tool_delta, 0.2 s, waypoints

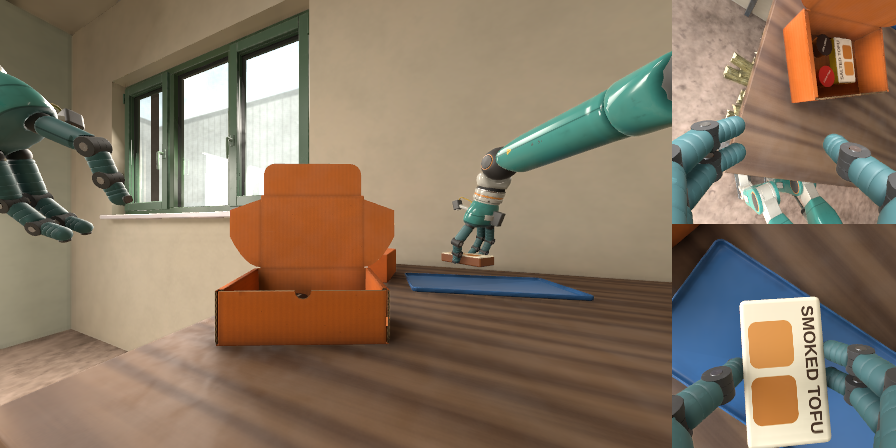R 339 82 583, -11 92 37, 90 -6 43, 56, tips 0 -37 145, 12 36 147, -12 36 146. L -281 -16 257, 50 82 29, 87 -47 -16, 60, tips 0 40 145, 12 -38 147, -12 -38 146. Base. Head 0 0. Camera 160, 0 0 100, 100 0 0

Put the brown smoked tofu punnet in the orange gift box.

R500501501499500500486t500509499i500493499m500493499 L499500501498500501501t500500501i500500500m500499500 B500500500
